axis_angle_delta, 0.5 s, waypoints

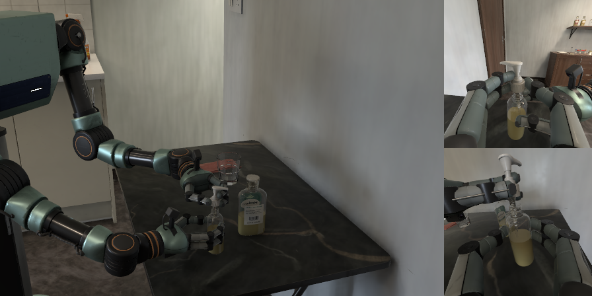R 657 62 850, 46 89 -4, 88 -47 -9, 33, tips 0 -23 145, 12 26 146, -12 29 146. L 657 72 913, 77 -64 0, -64 -77 -2, 14, tips 0 17 144, 12 -12 145, -12 -16 146. Camera 1106 -795 1427, -41 83 -36, 90 45 1

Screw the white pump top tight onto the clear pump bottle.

right position: 0.0 -0.1 0.0; gripper: 1.8; thumb: 0.0 2.6 -1.1; index: 0.0 -2.3 -0.8; middle: 0.0 -2.0 -0.6
left position: 0.0 0.0 -0.6; rotation: -0.29 0.96 0.00 0.1; gripper: 0.0; thumb: 0.0 -1.8 -0.7; index: 0.0 1.2 -0.5; middle: 0.0 1.6 -0.7
